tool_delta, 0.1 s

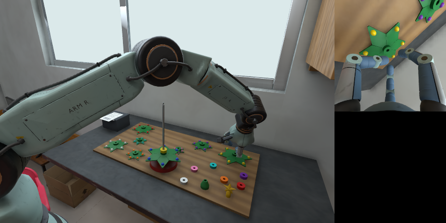R 295 414 650, 12 86 49, 21 -51 84, 30, tips 0 -12 132, 25 14 146, -24 14 147. Base. Camera 482, 0 36 93, 100 0 0

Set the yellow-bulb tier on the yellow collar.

R500494512500501499499t500500500i500500500m499500501 B500500500
